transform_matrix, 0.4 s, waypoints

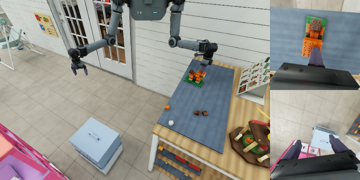R 416 -600 946, 0 0 -100, 0 100 0, 94. L 406 479 995, 1 0 -100, -82 57 -1, 0. Base. Camera 1385 -21 1698, -71 -6 -70, -6 100 -2
right matrix: -1.000 0.000 0.001 0.416 0.000 1.000 0.001 -0.600 -0.001 0.001 -1.000 0.946; gripper: 0.094
left matrix: -0.571 -0.821 0.009 0.406 -0.821 0.571 0.000 0.479 -0.005 -0.007 -1.000 0.995; gripper: 0.000
base: 0.000 0.000 0.000

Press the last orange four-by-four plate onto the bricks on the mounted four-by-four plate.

right matrix: -1.000 0.000 0.000 0.415 0.000 1.000 0.000 -0.602 0.000 0.000 -1.000 0.947
left matrix: -0.571 -0.821 -0.001 0.425 -0.821 0.571 0.001 0.465 0.000 0.001 -1.000 0.997
